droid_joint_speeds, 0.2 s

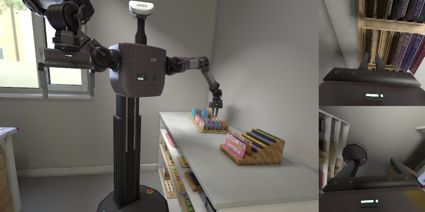R joints 17 135 -8 130 -68 41 127, 318 -382 1135, 0 0 -100, 0 -100 0, 110. L joints 16 103 -108 56 1 47 50, 33 797 862, 0 0 -100, -60 -80 0, 20. Torso joints 760. Base. Camera 856 -441 1198, -79 58 -19, 59 81 4

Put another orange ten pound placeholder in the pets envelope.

[0.00, 0.00, 0.00, 0.00, 0.00, 0.00, 0.00, 0.00, 0.00, 0.00, 0.00, 0.00, 0.00, 0.00, 0.00, 1.00, 0.000, 0.000, 0.000, 0.00]
